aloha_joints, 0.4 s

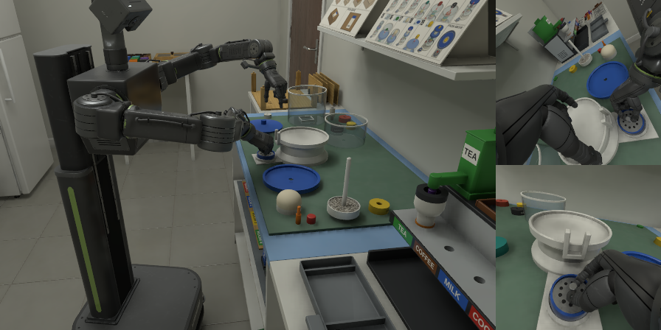R joints 83 -1 -103 93 34 -67 128, 483 198 45, 6 49 -87, 99 -11 1, 1, tips 13 29 104, 14 48 105, 6 38 53, -8 36 47, -18 35 43. L joints 104 70 -91 106 105 -64 -13, 505 259 211, 1 0 -100, -66 75 0, 51, tips 12 4 104, 13 -83 105, 6 -36 62, -8 -34 55, -18 -33 50. Torso joints 640. Base. Camera 561 -1080 603, -10 90 -43, 99 11 -1
[1.816, 1.214, -1.586, 1.851, 1.839, -1.116, -0.223, 0.64, 0.012, 0.004, 0.104, 0.013, -0.083, 0.105, 0.006, -0.036, 0.062, -0.008, -0.034, 0.055, -0.018, -0.033, 0.050, 1.447, -0.021, -1.791, 1.627, 0.599, -1.168, 2.231, 0.02, 0.013, 0.029, 0.104, 0.014, 0.048, 0.105, 0.006, 0.038, 0.053, -0.008, 0.036, 0.047, -0.018, 0.035, 0.043, 0.640, 0.000, 0.000, 0.000]

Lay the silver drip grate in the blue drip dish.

[1.816, 1.215, -1.586, 1.851, 1.839, -1.115, -0.223, 0.64, 0.012, 0.005, 0.104, 0.013, -0.083, 0.105, 0.006, -0.036, 0.062, -0.008, -0.034, 0.055, -0.017, -0.033, 0.050, 1.429, -0.024, -1.798, 1.618, 0.580, -1.162, 2.235, 0.00, 0.014, 0.040, 0.100, 0.015, 0.038, 0.101, 0.006, 0.038, 0.052, -0.008, 0.036, 0.047, -0.018, 0.036, 0.043, 0.640, 0.000, 0.000, 0.000]
